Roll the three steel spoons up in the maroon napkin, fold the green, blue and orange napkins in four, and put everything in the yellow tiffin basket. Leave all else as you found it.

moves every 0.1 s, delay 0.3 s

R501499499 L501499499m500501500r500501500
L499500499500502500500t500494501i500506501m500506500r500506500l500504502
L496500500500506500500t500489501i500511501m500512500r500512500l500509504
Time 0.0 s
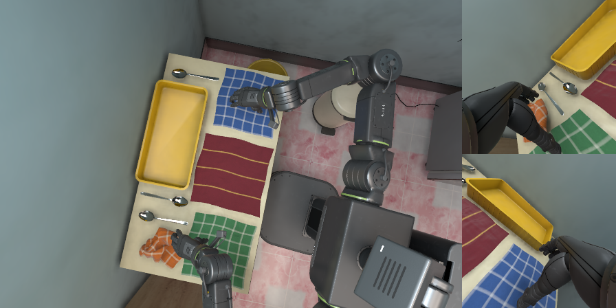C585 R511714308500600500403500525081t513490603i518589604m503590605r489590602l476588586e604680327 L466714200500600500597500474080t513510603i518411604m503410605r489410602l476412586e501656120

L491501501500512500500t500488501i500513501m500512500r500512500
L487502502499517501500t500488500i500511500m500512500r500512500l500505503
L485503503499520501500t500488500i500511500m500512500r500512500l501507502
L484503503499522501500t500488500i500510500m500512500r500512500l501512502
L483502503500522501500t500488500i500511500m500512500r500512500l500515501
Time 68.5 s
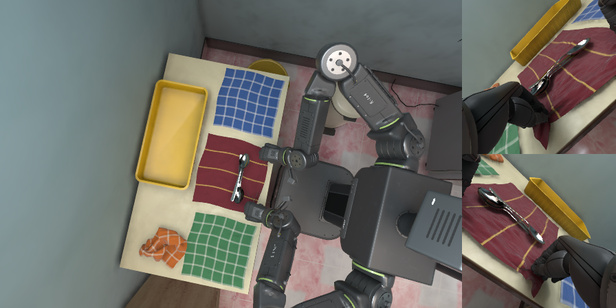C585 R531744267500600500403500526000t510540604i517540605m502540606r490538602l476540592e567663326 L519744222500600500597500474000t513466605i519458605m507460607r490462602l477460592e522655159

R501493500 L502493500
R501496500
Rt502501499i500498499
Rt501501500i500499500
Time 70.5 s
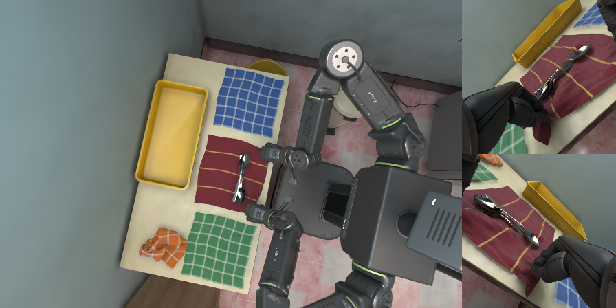C585 R531740267500600500403500526000t511537603i518542606m503542605r490542602l477544592e569661326 L519740222500600500597500474000t512466605i518458605m507459607r490462602l477460592e523651157

R495502496t500481500i500517499m500516499
R494503496i499511499m501509499r500509500
R494503496501500501500t501496500r500506500l501505499
R494504496i499501500
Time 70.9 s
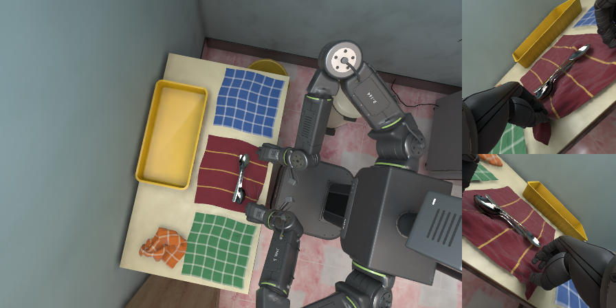C585 R530740266499600500403499526023t511522604i520557607m502557606r489555603l476558593e569661326 L519740222500600500597500474000t512466605i518458605m507459607r490462602l477460592e523651157

R495504496501500502500
R496506497l500501500
R498507498
R499508499
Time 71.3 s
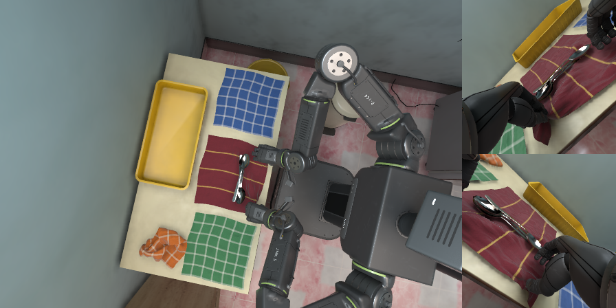C585 R528741265499600501403498526036t512515604i519564606m503563605r489563603l477564591e566662324 L519740222500600500597500474000t512466605i518458605m507459607r490462602l477460592e523651157

R500508500
R501507500
R501507500
R501506500
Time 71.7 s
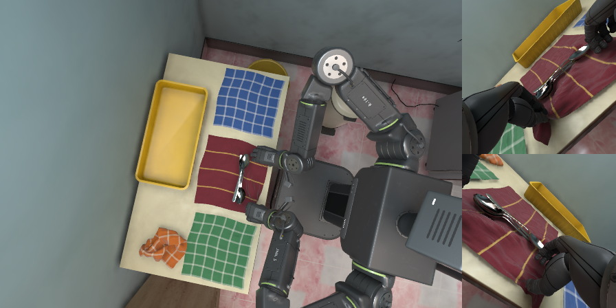C585 R527743264497600501403497526036t512515604i518564606m503563605r489564603l477565592e565663323 L519740222500600500597500474000t512466605i518458605m507459607r490462602l477460592e523651157

hold
R501502500
Rt501501501
hold
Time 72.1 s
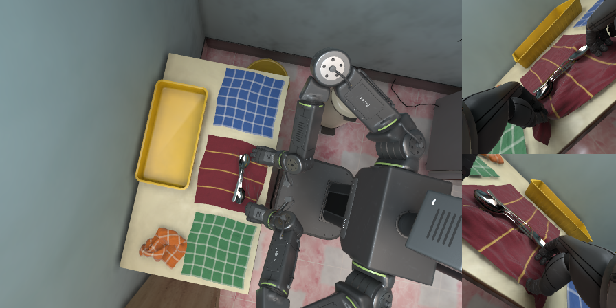C585 R527746265497600501403497526036t512515604i518564606m503563605r489564603l477565592e564665323 L519740222500600500597500474000t512466605i518458605m507459607r490462602l477460592e523651157

Ri499499499
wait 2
Rt501505500i500496500m500495500r500494500l500494500
hold
Ri500496500m500494500r500494500l500495500
Rt500505500i500496500m500494500r500494500l500495500
